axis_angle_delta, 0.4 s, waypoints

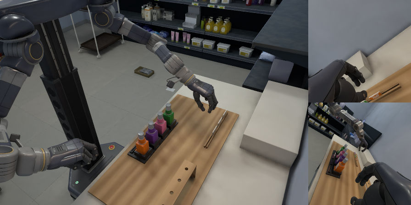R 468 -348 229, 11 32 -94, 32 88 34, 33, tips 15 23 124, 23 71 125, 6 71 126, -10 40 66, -21 39 60. L 667 149 160, 28 0 -96, -96 -2 -28, 16, tips 15 -32 125, 24 -63 126, 7 -62 125, -10 -40 66, -21 -39 60. Base. Camera 910 -578 803, -45 63 -63, 84 55 -5

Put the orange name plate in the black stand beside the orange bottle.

right position: 0.1 0.0 0.0; rotation: -0.01 0.96 -0.29 0.1; gripper: 3.3; thumb: 0.0 0.0 0.0; index: 0.0 0.0 0.0; middle: 0.0 0.0 0.0; ring: 0.0 0.0 0.0; little: 0.0 0.0 0.0
left position: 4.3 2.1 -5.6; rotation: 0.11 0.95 0.29 1.5; gripper: 1.6; thumb: 0.0 0.0 0.0; index: 0.0 0.0 0.0; middle: 0.0 0.0 0.0; ring: 0.0 0.0 0.0; little: 0.0 0.0 0.0
base: 0.0 0.0 0.0
